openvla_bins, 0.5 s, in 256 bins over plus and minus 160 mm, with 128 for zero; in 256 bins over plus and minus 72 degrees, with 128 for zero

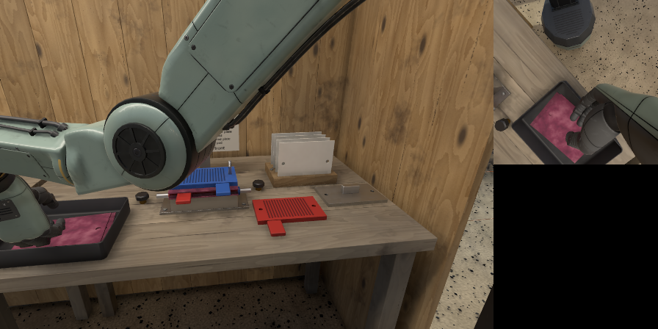R -433 111 608, -23 15 96, 22 97 -10, 23, tips 19 36 148, 27 78 150, 6 77 150, -16 77 145. Base. Camera 1261, 0 -93 -37

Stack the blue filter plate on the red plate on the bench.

139 100 121 128 131 132 85 128 120 128 128 136 128 128 136 128 128 136 128 128 128 128
